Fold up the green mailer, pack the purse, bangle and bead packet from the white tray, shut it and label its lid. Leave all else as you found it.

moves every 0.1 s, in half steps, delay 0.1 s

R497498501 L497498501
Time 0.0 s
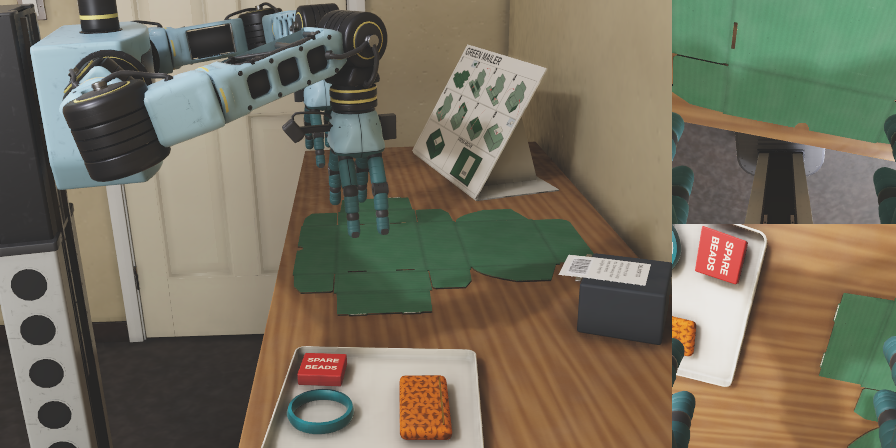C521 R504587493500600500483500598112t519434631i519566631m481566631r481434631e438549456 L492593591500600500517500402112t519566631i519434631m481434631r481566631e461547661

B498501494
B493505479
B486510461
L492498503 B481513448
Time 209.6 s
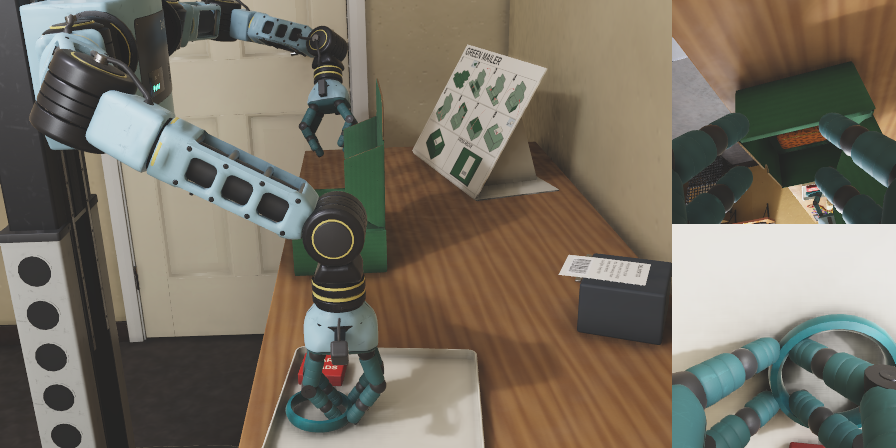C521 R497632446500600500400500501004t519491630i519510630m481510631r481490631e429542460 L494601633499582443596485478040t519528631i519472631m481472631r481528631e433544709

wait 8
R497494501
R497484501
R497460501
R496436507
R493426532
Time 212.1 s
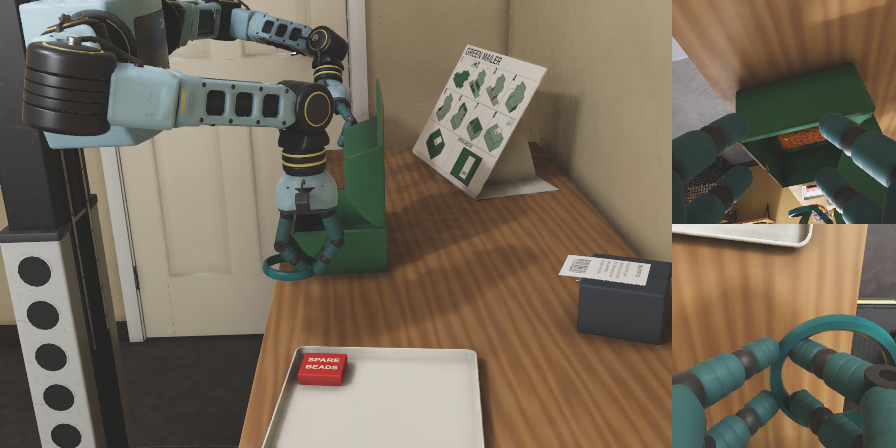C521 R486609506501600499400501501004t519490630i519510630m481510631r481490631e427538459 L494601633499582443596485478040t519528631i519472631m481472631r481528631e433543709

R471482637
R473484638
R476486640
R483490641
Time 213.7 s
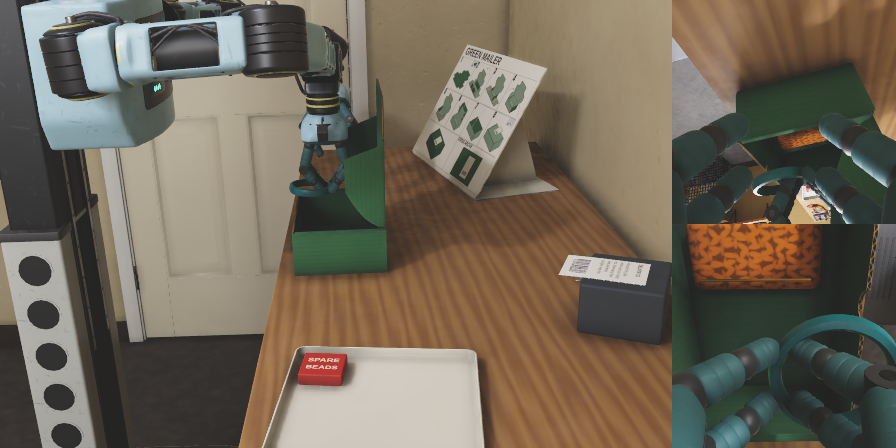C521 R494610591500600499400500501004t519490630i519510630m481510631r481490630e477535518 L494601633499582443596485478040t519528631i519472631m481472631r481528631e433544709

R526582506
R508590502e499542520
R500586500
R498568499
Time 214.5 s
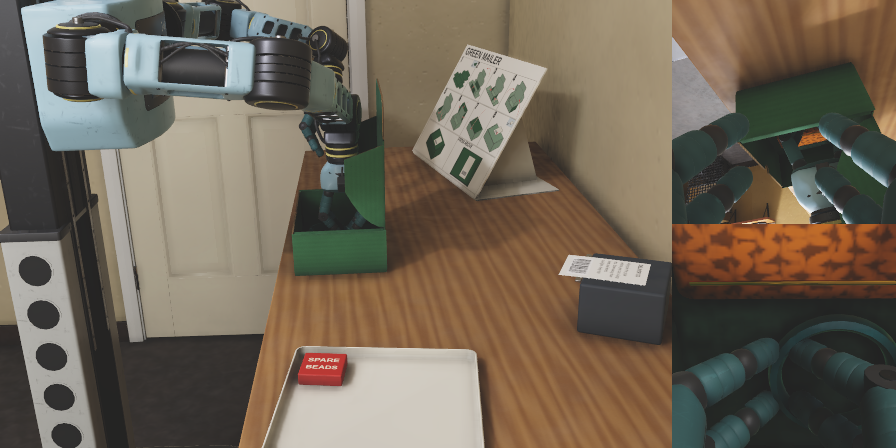C521 R499631593500600500400500501004t519490630i519510630m481510631r481490630e477547525 L494601633499582442596485478040t519528631i519472631m481472631r481528631e433544709

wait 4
R499498497
hold
hold
Rt500505498i500492497m500490496r500509496
R497500496t500501500i500501500m500501500r500501500
Rt500498500i500502500m500502500r500498500
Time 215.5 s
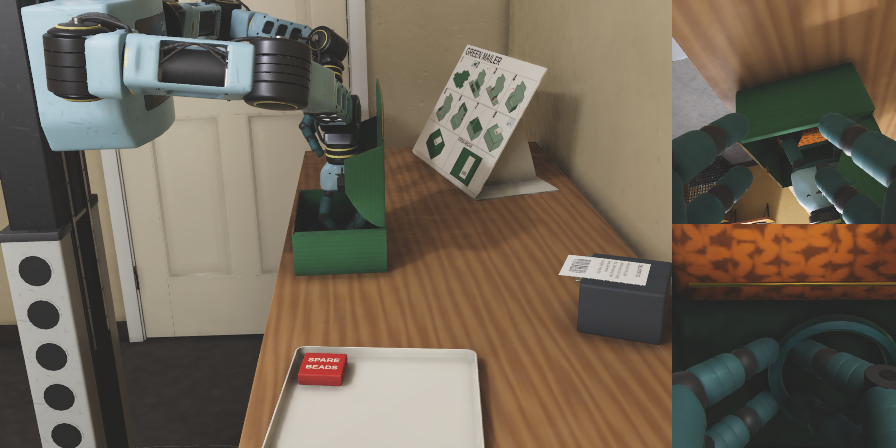C521 R499632592500600500400500501005t519490630i519511631m481511631r481489630e477548525 L494601633499582442596485478040t519528631i519472631m481472631r481528631e433544709

Rt500496500i500504500m500504500r500496500
Rt500489500i500510500m500510500r500489500
Rt500474500i500525499m500525499r500476500
Rt500469500i500531499m500530499r500470500
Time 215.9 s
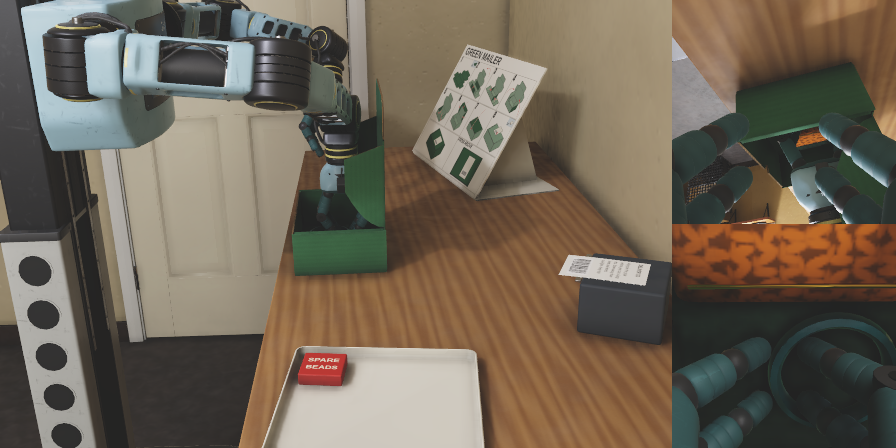C521 R499632592500600500400500501020t519482631i519518631m481518631r481482631e477548525 L494601633499582442596485478040t519528631i519472631m481472631r481528631e433544709

Rt500478500i500523500m500523500r500477500
hold
hold
hold
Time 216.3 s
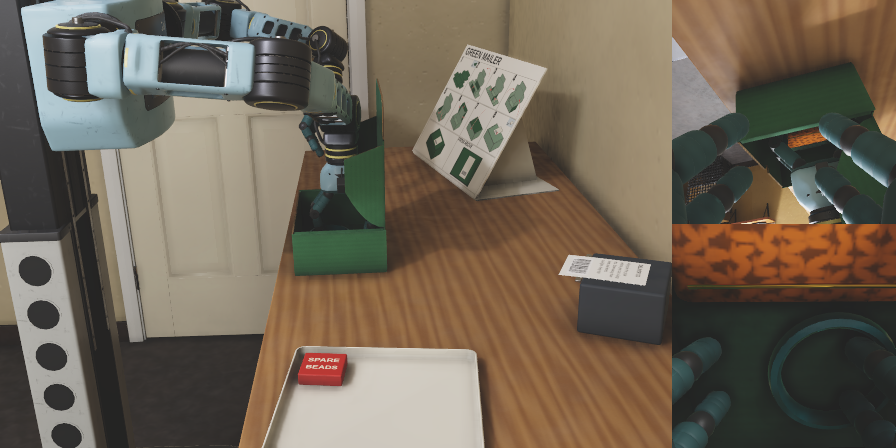C521 R499632592500600500400500501072t519456631i519544631m481544631r481457631e477548525 L494601633499582442596485478040t519528631i519472631m481472631r481528631e433544709

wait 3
R496478498
R490440497
R481408498
R472394498500498500500
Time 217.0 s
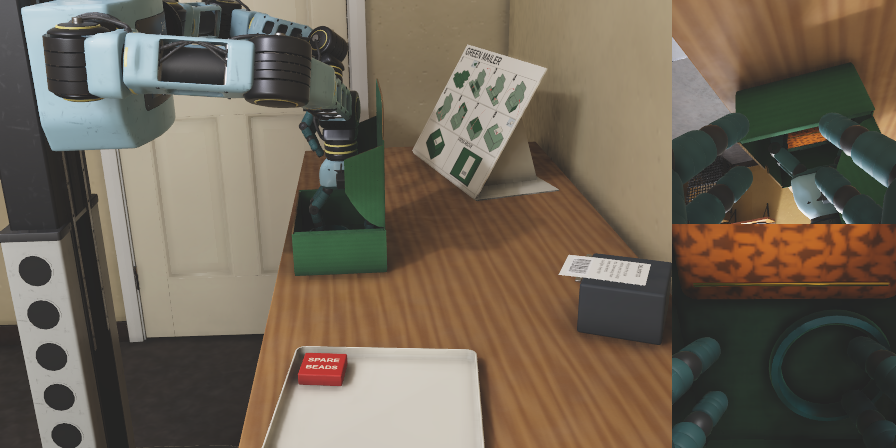C521 R499628592500600500400500501073t519456631i519545631m481545631r481456631e477545524 L494601633499582442596485478040t519528631i519472631m481472631r481528631e433544709

R452402494499492502500
R418420491499482502500
R401444470499474502500
R408464437500468500500
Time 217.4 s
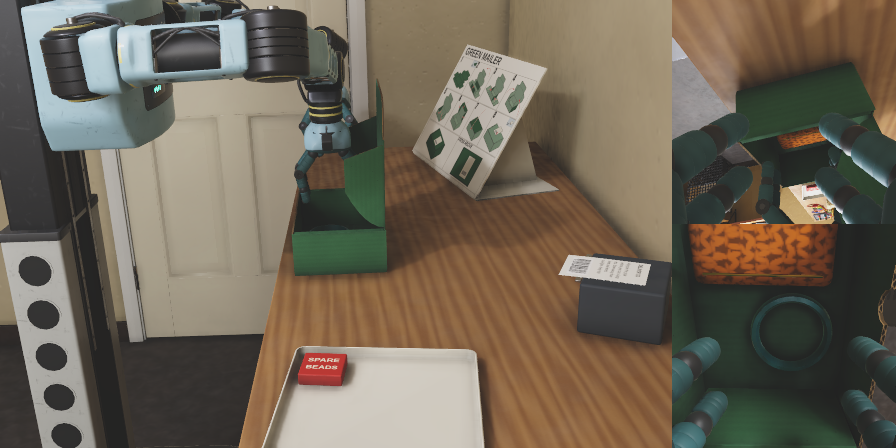C521 R491611592500600500400500497073t519455631i519545631m481545631r481456631e477536519 L494601633499582442596485478040t519528631i519472631m481472631r481528631e433544709

R436478402499468502500
R465490376499470502500e467482386
R487496362499472502500e452484374
R495498360499472502500
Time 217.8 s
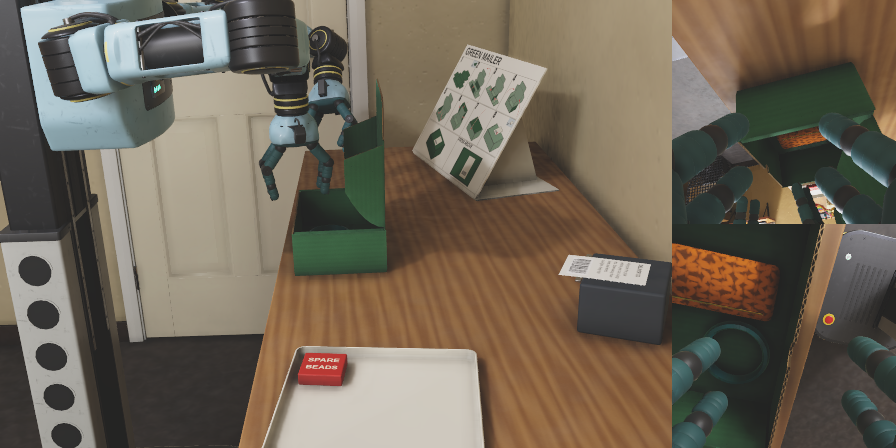C521 R479606578501600500402501478073t519455631i519545631m481545631r481456631e474532503 L494601633499582442596485478040t519528631i519472631m481472631r481528631e433544709

R496498358499472502500
R496500358497472501500
R498502357497470501500
R505504358497464501500
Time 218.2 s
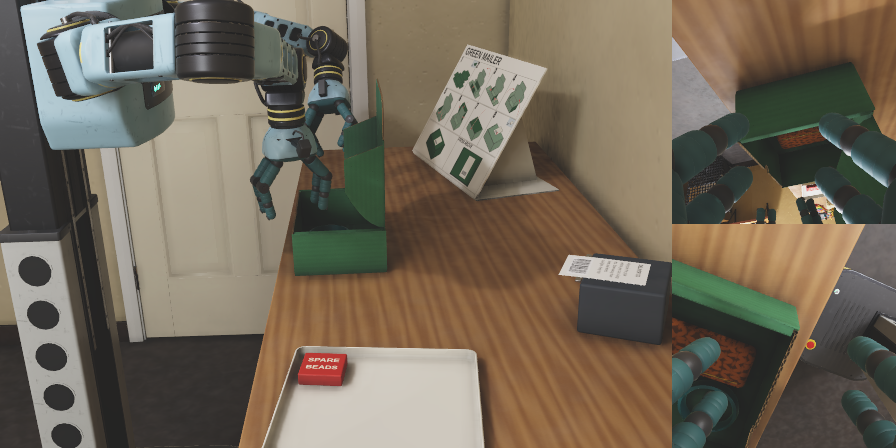C521 R478606553501600501407501462073t519455631i519545631m481545631r481456631e460531481 L494601633499582442596485478040t519528631i519472631m481472631r481528631e433543709

R511506359497458501500
R517510359497454501500
R521514361497450501500
R524516360497448501500
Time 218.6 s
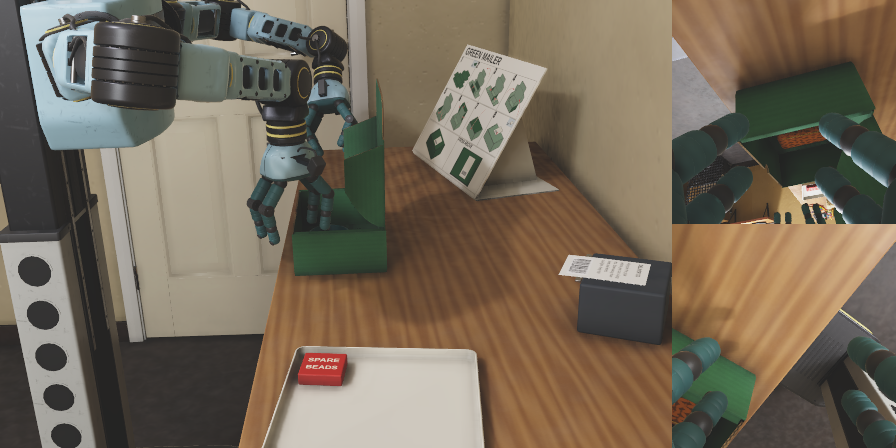C521 R480607529500600501419501441073t519455631i519545631m481545631r481456631e441534464 L494601633499582442596485478040t519528631i519472631m481472631r481528631e433543709

R524516360498446499500
R524514360498448499500
R524514360498448499500
R524514360498448499500
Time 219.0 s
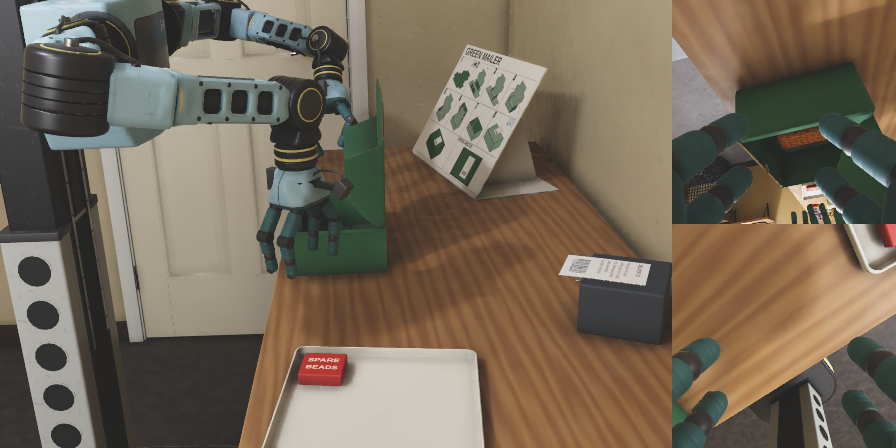C521 R484609504500600501442501419073t519455631i519545631m481545631r481456631e424538458 L494601633499582442596485478040t519528631i519472631m481472631r481528631e433543709

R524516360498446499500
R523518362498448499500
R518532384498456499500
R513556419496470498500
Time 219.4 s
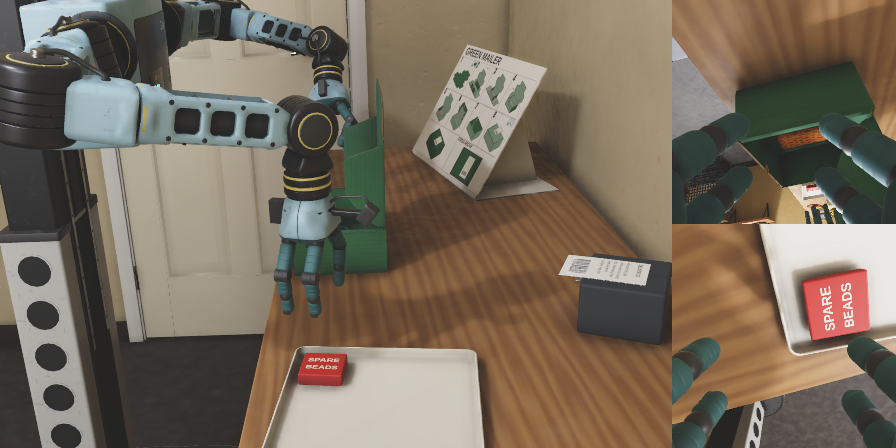C521 R488611483500600501467501406073t519455631i519545631m481545631r481456631e417540457 L494601633499582442596485478040t519528631i519472631m481472631r481528631e433543709

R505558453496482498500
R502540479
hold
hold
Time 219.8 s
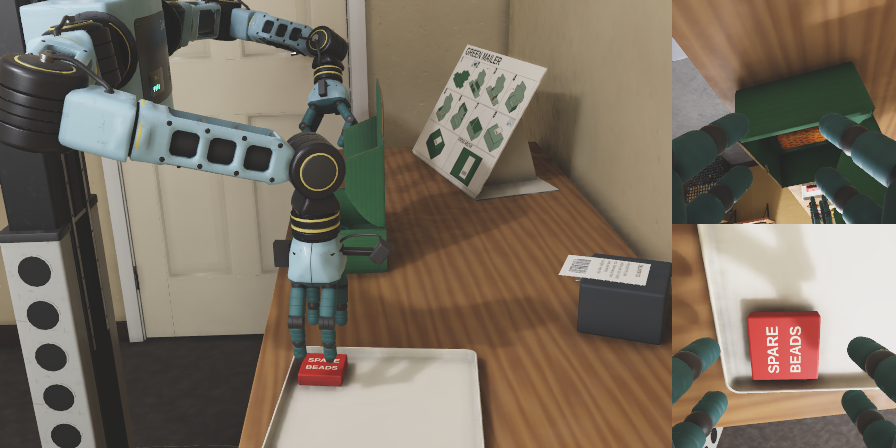C521 R490620469500600501484501401073t519455631i519545631m481545631r481456631e418541457 L494601633499582443596485478040t519528631i519472631m481472631r481528631e433543709

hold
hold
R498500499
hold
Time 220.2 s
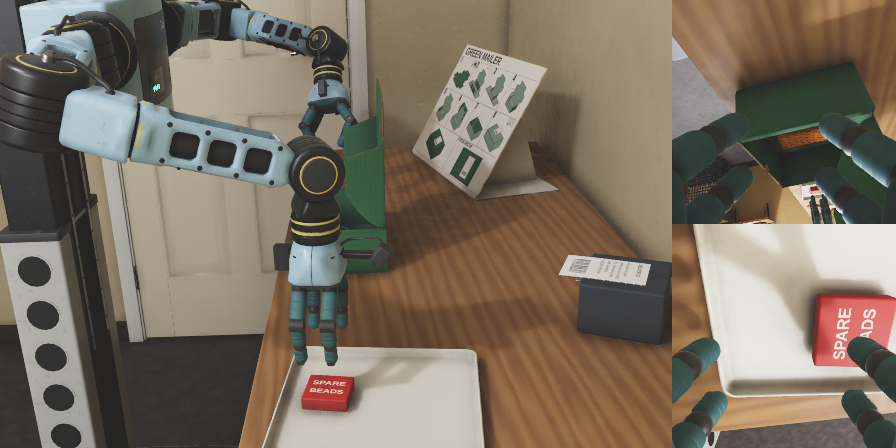C521 R490621469500600500484500401073t519455631i519545631m481545631r481456631e418541457 L494601633499582443596485478040t519528631i519472631m481472631r481528631e433543709

hold
R501502476500502500500
R506504443500504500500
R510508416500506500500
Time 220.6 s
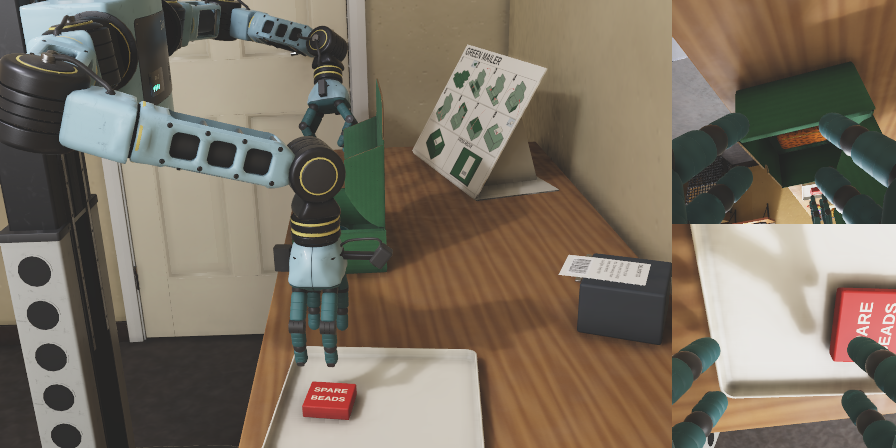C521 R490621468500600500484500401073t519455631i519545631m481545631r481456631e418541457 L494601633499582443596485478040t519528631i519472631m481472631r481528631e433543709

R512510406500506500500
R509508427
R504504460
R500500487498502499500
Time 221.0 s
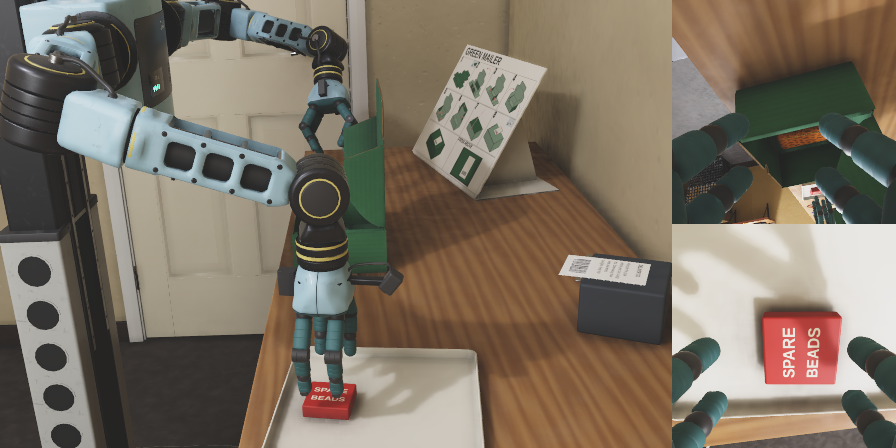C521 R492623453500600501481501402073t519455631i519545631m481545631r481456631e421541458 L494601633499582443596485478040t519528631i519472631m481472631r481528631e433543709

hold
hold
hold
hold
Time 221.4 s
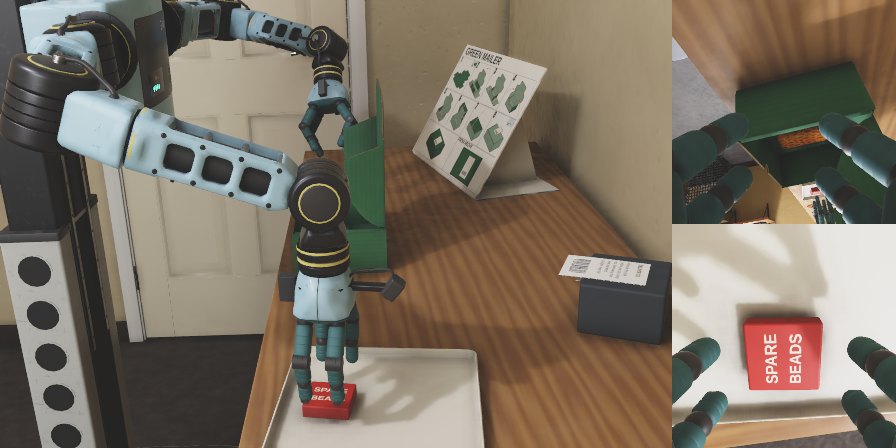C521 R493623451500600500480500402073t519455631i519545631m481545631r481456631e421541458 L494601633499582443596485478040t519528631i519472631m481472631r481528631e433543709

R499498502
R498498504
hold
R498498504
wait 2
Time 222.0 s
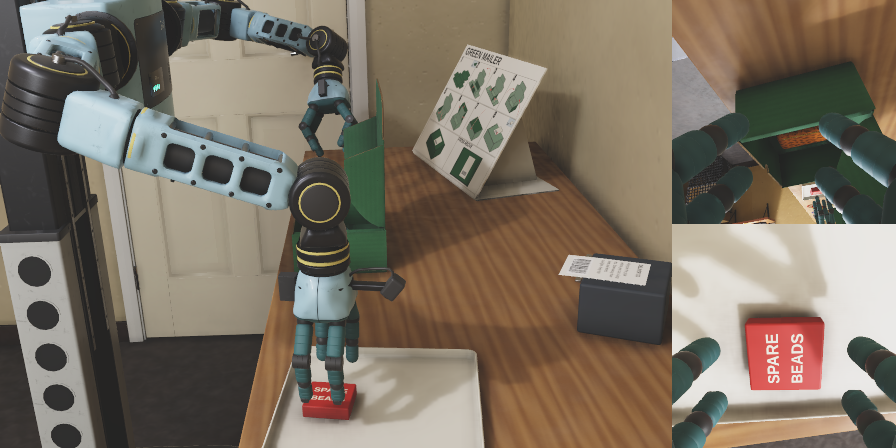C521 R493623452500600500480500402073t519455631i519545631m481545631r481456631e421541458 L494601633499582443596485478040t519528631i519472631m481472631r481528631e433543709

R497518501500498500500
R497536501
R497546501
R498540499
R497526501
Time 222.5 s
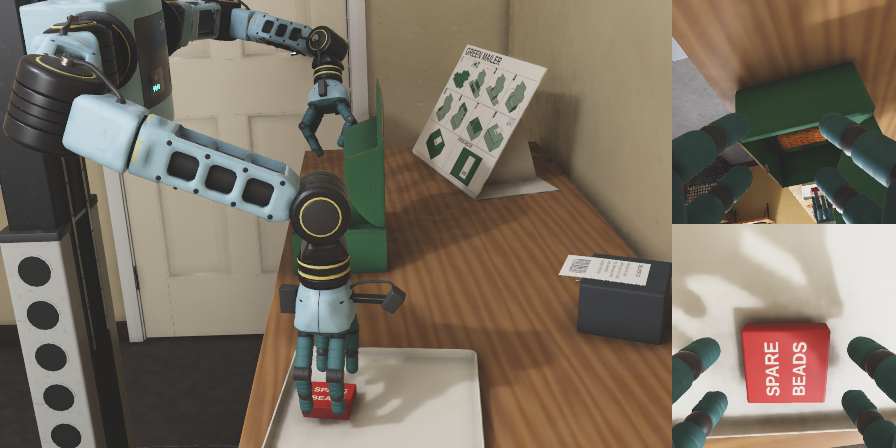C521 R493628452500600501480500402073t519455631i519545631m481545631r481456631e423542458 L494601633499582443596485478040t519528631i519472631m481472631r481528631e433543709

R497510501498500499500
R497502501
hold
hold
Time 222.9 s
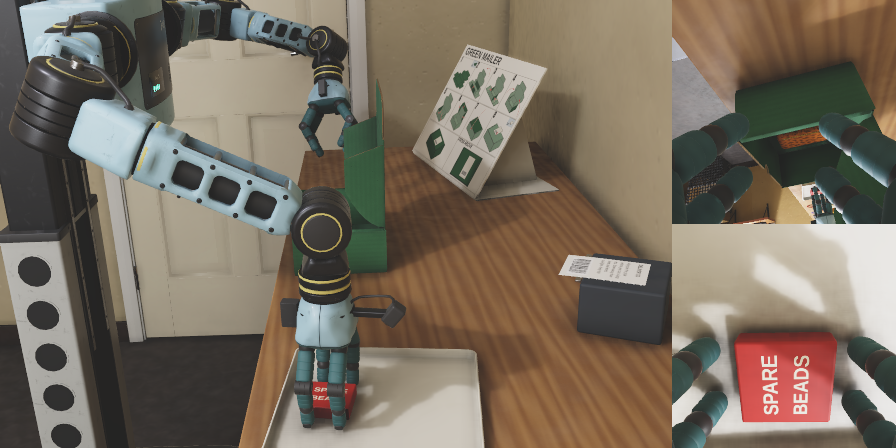C521 R493632452500600500481500402073t519455631i519545631m481545631r481456631e424543458 L494601633499582443596485478040t519528631i519472631m481472631r481528631e433543709

Rt500505500i500495500m500496500r500505500
hold
Rt500505500i500495500m500496500r500505500
Rt500505500i500495500m500495500r500505500
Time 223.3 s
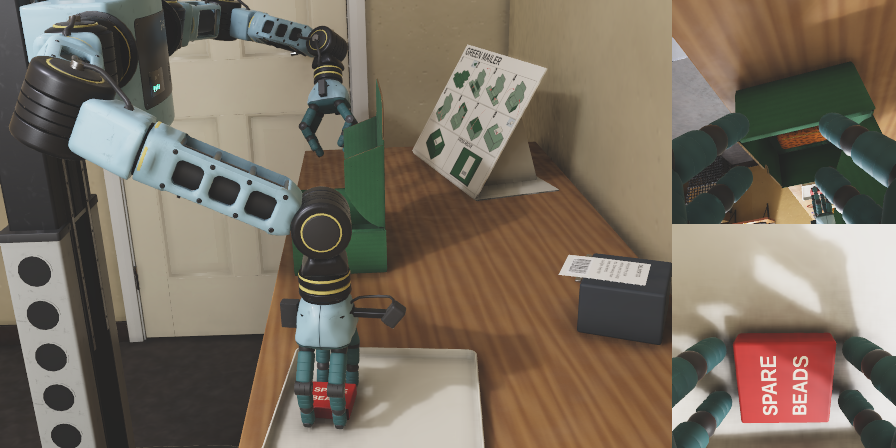C521 R493632452500600500481500402065t519460631i519541631m481542631r481459631e424543458 L494601633499582443596485478040t519528631i519472631m481472631r481528631e433543709

Rt500505500i500495500r500505500
Rt500505500i500495500m500495500r500505500
Rt500505500i500495500m500495500r500505500
Rt500505500i500495500m500495500r500505500
